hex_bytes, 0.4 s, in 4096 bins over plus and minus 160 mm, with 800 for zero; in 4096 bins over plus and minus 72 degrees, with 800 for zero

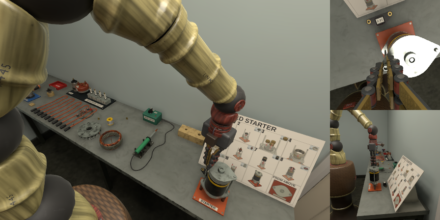R 177 502 361, 0 100 0, 69 0 -72, 6. Base. Camera 710, 1 60 80, 100 -2 0

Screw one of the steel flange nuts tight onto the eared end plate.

800800800800800800DA2800800800
